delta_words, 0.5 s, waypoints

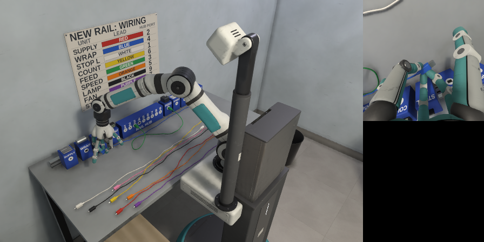R -381 893 1033, -8 99 -10, -85 -2 52, 13, tips 0 -15 147, 92 -30 144, 8 12 147, -8 12 145, -93 -31 143. Base. Camera 969, 0 57 82, 100 -1 0

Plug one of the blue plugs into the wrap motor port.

R left 10 up 17 near 14 tipaway 2 cw 31 tipleft 5 close 13t500510494i497502501m497492496r503494497l502501502 B500500500
